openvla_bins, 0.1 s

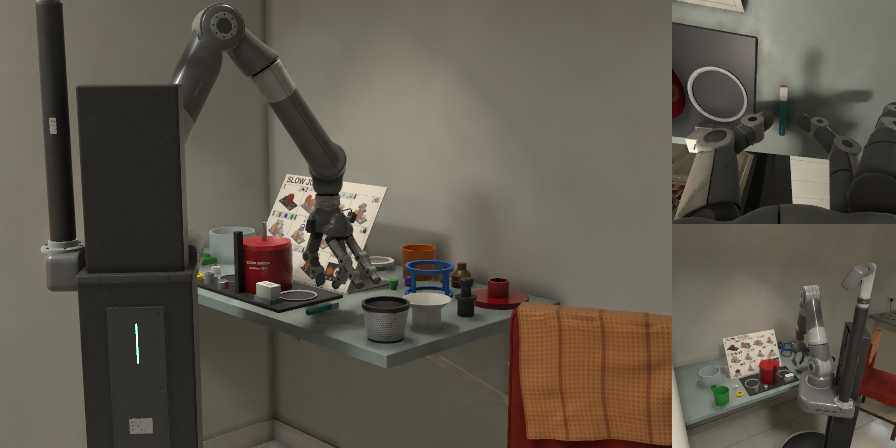R -18 131 2127, 1 98 18, 73 11 -67, 27, tips 0 -26 176, 30 125 157, 0 24 178, -30 124 157. Base. Camera 1317, -1 -98 -17

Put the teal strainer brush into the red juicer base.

128 132 129 128 128 128 46 128 128 128 128 128 128 128 128 128 128 128 128 128 128 128
